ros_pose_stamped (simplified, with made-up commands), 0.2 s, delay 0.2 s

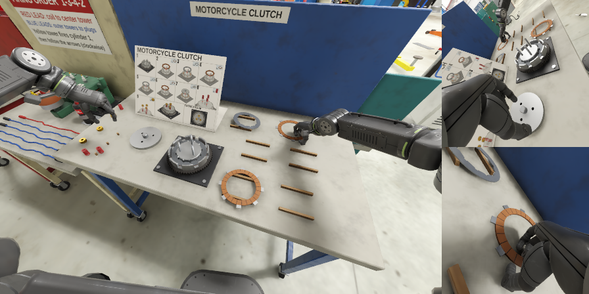R 663 -269 -3, 0 0 -100, 97 24 0, 15, tips 14 20 90, 14 59 91, 5 36 63, -8 34 56, -18 33 50. L 529 442 153, 1 0 -100, -30 95 0, 27, tips 12 -12 105, 13 -67 105, 5 -36 62, -8 -34 56, -18 -33 50. Base. Camera 132 9 509, 66 7 -75, 10 -99 0
right_pose: {position: {x: 0.6629, y: -0.2690, z: -0.0028}, orientation: {x: 0.617, y: 0.787, z: 0.001, w: 0.001}}
right_gripper: {position: 0.0148}
right_thumb: {thumb_x: 0.0140, thumb_y: 0.0201, thumb_z: 0.0903}
right_index: {index_x: 0.0141, index_y: 0.0586, index_z: 0.0909}
right_middle: {middle_x: 0.0052, middle_y: 0.0365, middle_z: 0.0628}
right_ring: {ring_x: -0.0083, ring_y: 0.0337, ring_z: 0.0559}
right_little: {little_x: -0.0182, little_y: 0.0329, little_z: 0.0505}
left_pose: {position: {x: 0.5291, y: 0.4423, z: 0.1534}, orientation: {x: -0.152, y: 0.988, z: -0.002, w: 0.003}}
left_gripper: {position: 0.0270}
left_thumb: {thumb_x: 0.0125, thumb_y: -0.0121, thumb_z: 0.1050}
left_index: {index_x: 0.0126, index_y: -0.0669, index_z: 0.1052}
left_middle: {middle_x: 0.0052, middle_y: -0.0363, middle_z: 0.0622}
left_ring: {ring_x: -0.0081, ring_y: -0.0341, ring_z: 0.0557}
left_little: {little_x: -0.0183, little_y: -0.0330, little_z: 0.0495}
base: {forward: 0.0000, left: 0.0000, turn_left: 0.000}

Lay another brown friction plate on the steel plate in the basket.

right_pose: {position: {x: 0.6623, y: -0.2695, z: -0.0056}, orientation: {x: 0.616, y: 0.788, z: -0.002, w: 0.000}}
right_gripper: {position: 0.0075}
right_thumb: {thumb_x: 0.0145, thumb_y: 0.0244, thumb_z: 0.0901}
right_index: {index_x: 0.0144, index_y: 0.0520, index_z: 0.0918}
right_middle: {middle_x: 0.0058, middle_y: 0.0365, middle_z: 0.0624}
right_ring: {ring_x: -0.0083, ring_y: 0.0337, ring_z: 0.0560}
right_little: {little_x: -0.0181, little_y: 0.0329, little_z: 0.0505}
left_pose: {position: {x: 0.5294, y: 0.4422, z: 0.1535}, orientation: {x: -0.152, y: 0.988, z: -0.002, w: 0.002}}
left_gripper: {position: 0.0275}
left_index: {index_x: 0.0126, index_y: -0.0671, index_z: 0.1052}
left_middle: {middle_x: 0.0052, middle_y: -0.0364, middle_z: 0.0619}
left_ring: {ring_x: -0.0081, ring_y: -0.0341, ring_z: 0.0549}
left_little: {little_x: -0.0181, little_y: -0.0330, little_z: 0.0496}
base: {forward: 0.0000, left: 0.0002, turn_left: 0.000}
